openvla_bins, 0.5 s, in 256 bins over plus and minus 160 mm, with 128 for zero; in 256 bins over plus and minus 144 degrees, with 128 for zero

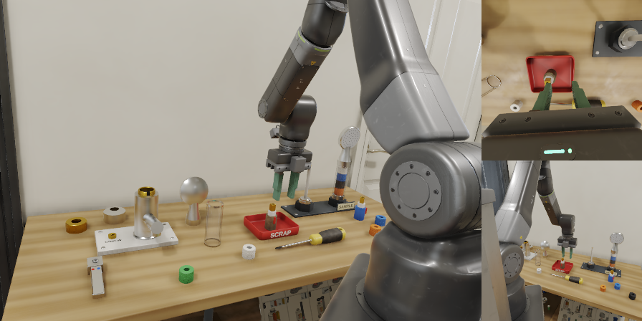R 113 89 910, -11 95 30, 86 -5 50, 37. Base. Camera 415, 8 -96 -26

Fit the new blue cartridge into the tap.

213 121 163 136 113 129 88 128 128 128
